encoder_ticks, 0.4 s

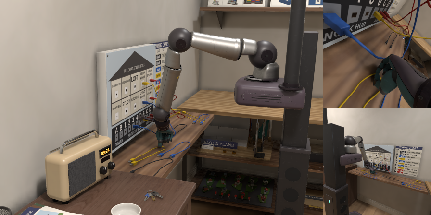R joints -23 81 -16 88 129 -27 -27, 516 -34 0, 5 0 -100, 12 -99 0, 0, tips 17 39 107, 19 52 108, 7 45 63, -10 43 56, -22 42 51. Torso joints 865. Base. Camera -43 1598 624, 31 -92 -24, -95 -33 1
1782,2965,1866,3051,3516,1737,1737,0,17,39,107,19,52,108,7,45,63,-10,43,56,-22,42,51,865,0,0,2048

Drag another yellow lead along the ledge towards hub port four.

1781,2965,1866,3051,3516,1738,1738,8,18,29,107,17,65,107,7,44,72,-10,40,62,-22,40,56,865,0,0,2048
